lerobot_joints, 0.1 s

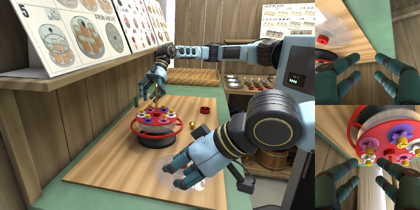R joints 76 67 -72 94 -80 56 66, 591 -268 174, 47 47 -75, -71 70 -1, 31, tips 18 -23 131, 19 23 131, -19 23 131, -19 -23 131. L joints 81 52 -82 92 -86 49 75, 609 151 146, 43 -52 -74, 77 64 0, 24, tips 18 20 131, 19 -20 131, -19 -20 131, -19 21 131. Torso joints 647. Base. Camera 731 470 427, -22 -91 -36, -97 23 -1
{"right_j1.pos": 76.1, "right_j2.pos": 67.2, "right_j3.pos": -71.9, "right_j4.pos": 94.0, "right_j5.pos": -79.7, "right_j6.pos": 56.3, "right_j7.pos": 66.1, "right_grip.pos": 27, "right_thumb_x.pos": 18.3, "right_thumb_y.pos": -23.5, "right_thumb_z.pos": 131.2, "right_index_x.pos": 18.6, "right_index_y.pos": 23.4, "right_index_z.pos": 131.5, "right_middle_x.pos": -18.6, "right_middle_y.pos": 22.7, "right_middle_z.pos": 131.0, "right_ring_x.pos": -18.6, "right_ring_y.pos": -23.2, "right_ring_z.pos": 131.4, "left_j1.pos": 80.8, "left_j2.pos": 52.4, "left_j3.pos": -82.2, "left_j4.pos": 92.0, "left_j5.pos": -85.7, "left_j6.pos": 49.1, "left_j7.pos": 75.3, "left_grip.pos": 22, "left_thumb_x.pos": 18.5, "left_thumb_y.pos": 20.3, "left_thumb_z.pos": 130.6, "left_index_x.pos": 18.6, "left_index_y.pos": -20.4, "left_index_z.pos": 130.8, "left_middle_x.pos": -18.6, "left_middle_y.pos": -19.9, "left_middle_z.pos": 131.1, "left_ring_x.pos": -18.6, "left_ring_y.pos": 20.7, "left_ring_z.pos": 131.0, "t1.pos": 647.4, "forward.pos": 0.0, "left.pos": 0.0, "turn_left.pos": 0.0}

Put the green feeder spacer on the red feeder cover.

{"right_j1.pos": 78.1, "right_j2.pos": 72.6, "right_j3.pos": -71.1, "right_j4.pos": 97.0, "right_j5.pos": -83.4, "right_j6.pos": 56.9, "right_j7.pos": 75.8, "right_grip.pos": 28, "right_thumb_x.pos": 18.3, "right_thumb_y.pos": -23.8, "right_thumb_z.pos": 131.2, "right_index_x.pos": 18.6, "right_index_y.pos": 23.9, "right_index_z.pos": 131.4, "right_middle_x.pos": -18.6, "right_middle_y.pos": 23.3, "right_middle_z.pos": 131.0, "right_ring_x.pos": -18.6, "right_ring_y.pos": -23.7, "right_ring_z.pos": 131.3, "left_j1.pos": 80.8, "left_j2.pos": 52.4, "left_j3.pos": -82.2, "left_j4.pos": 92.0, "left_j5.pos": -85.7, "left_j6.pos": 49.1, "left_j7.pos": 75.3, "left_grip.pos": 22, "left_thumb_x.pos": 18.5, "left_thumb_y.pos": 19.9, "left_thumb_z.pos": 130.7, "left_index_x.pos": 18.6, "left_index_y.pos": -20.2, "left_index_z.pos": 130.7, "left_middle_x.pos": -18.6, "left_middle_y.pos": -20.3, "left_middle_z.pos": 131.2, "left_ring_x.pos": -18.6, "left_ring_y.pos": 20.8, "left_ring_z.pos": 131.0, "t1.pos": 647.4, "forward.pos": 0.0, "left.pos": 0.0, "turn_left.pos": 0.0}
